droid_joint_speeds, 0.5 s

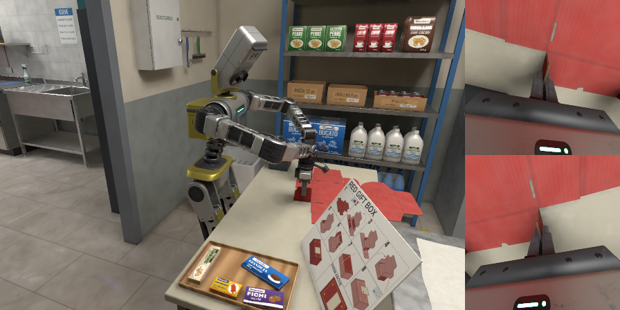R joints 78 17 -101 89 78 -75 69, 429 -29 48, 1 1 -100, 9 -100 -1, 2. L joints 74 50 -97 107 74 -75 65, 405 206 49, 1 -1 -100, 9 -100 1, 2. Torso joints 444. Base. Camera 543 -1261 700, -32 87 -36, 94 35 0

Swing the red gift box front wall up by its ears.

[-0.05, 0.52, -0.11, 0.86, -0.28, -0.01, 0.52, 1.00, -0.07, -0.18, -0.09, 0.45, -0.24, -0.10, 0.52, 1.00, 0.003, 0.000, 0.000, 0.000]
